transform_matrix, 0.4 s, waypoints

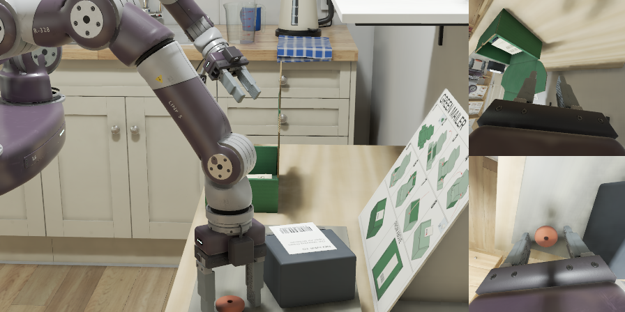R 512 -325 822, 0 0 -100, 86 51 0, 66. L 496 434 966, 56 -55 -62, 70 72 0, 40. Base. Camera 592 -1374 1380, -7 95 -30, 100 7 -1
right matrix: -0.509 0.861 0.004 0.512 0.861 0.509 -0.001 -0.325 -0.003 0.003 -1.000 0.822; gripper: 0.066
left matrix: -0.444 0.697 0.563 0.496 0.432 0.717 -0.547 0.434 -0.785 0.000 -0.620 0.966; gripper: 0.040
base: 0.000 0.000 0.000

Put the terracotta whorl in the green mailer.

right matrix: -0.509 0.861 0.011 0.512 0.861 0.509 -0.002 -0.325 -0.007 0.009 -1.000 0.820; gripper: 0.026
left matrix: -0.444 0.697 0.563 0.496 0.432 0.717 -0.547 0.434 -0.785 0.000 -0.619 0.966
